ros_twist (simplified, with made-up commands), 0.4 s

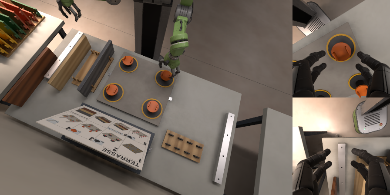R 138 -517 973, 0 0 -100, 24 97 0, 53, tips 19 -34 146, 18 34 147, -18 34 147, -18 -34 147. L 418 163 933, 0 0 -100, 69 72 0, 81, tips 18 48 147, 18 -48 147, -18 -48 147, -18 48 147. Base. Camera 891 44 1691, -34 1 -94, -14 99 6

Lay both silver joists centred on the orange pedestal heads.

right_twist: {linear: {x: -0.008, y: -0.004, z: -0.001}, angular: {x: 0.00, y: -0.01, z: 0.00}}
right_gripper: {position: 0.052}
right_thumb: {thumb_x: 0.000, thumb_y: 0.000, thumb_z: 0.000}
right_index: {index_x: 0.000, index_y: 0.000, index_z: 0.000}
right_middle: {middle_x: 0.000, middle_y: 0.000, middle_z: 0.000}
right_ring: {ring_x: 0.000, ring_y: 0.000, ring_z: 0.000}
left_twist: {linear: {x: -0.007, y: -0.004, z: 0.004}, angular: {x: 0.00, y: 0.00, z: 0.00}}
left_gripper: {position: 0.081}
left_thumb: {thumb_x: 0.000, thumb_y: 0.000, thumb_z: 0.000}
left_index: {index_x: 0.000, index_y: 0.000, index_z: 0.000}
left_middle: {middle_x: 0.000, middle_y: 0.000, middle_z: 0.000}
left_ring: {ring_x: 0.000, ring_y: 0.000, ring_z: 0.000}
cmd_vel: {linear: {x: 0.039, y: 0.028}, angular: {z: -0.045}}
